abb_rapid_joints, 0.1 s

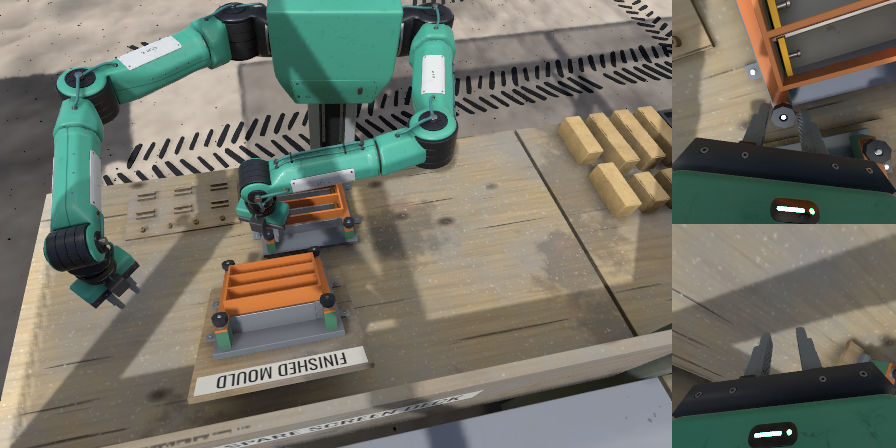R joints 97 48 -101 63 -83 87 -41, 720 -457 117, 0 0 -100, -83 56 0, 31. L joints 93 -5 -97 76 94 -83 65, 547 -169 80, 0 0 -100, 28 96 0, 37. Torso joints 594. Base. Camera 1076 -27 953, -54 2 -84, 2 100 1
T_ROB_R: MoveAbsJ [97.2,47.7,-101.1,63.4,-83.0,86.5,-40.6], vmax, fine, tool0;
T_ROB_R: g_MoveTo 30.9;
T_ROB_L: MoveAbsJ [92.6,-5.2,-96.9,76.5,94.0,-83.4,65.3], vmax, fine, tool0;
T_ROB_L: g_MoveTo 36.8;
Set_torso [594.2];
Set_base [0.0,0.0,0.0];

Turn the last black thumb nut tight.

T_ROB_R: MoveAbsJ [96.8,47.7,-101.2,63.4,-83.1,86.0,-40.6], vmax, fine, tool0;
T_ROB_L: MoveAbsJ [92.2,-5.3,-97.1,76.5,93.6,-83.3,89.0], vmax, fine, tool0;
Set_torso [599.3];
Set_base [0.1,0.0,0.0];
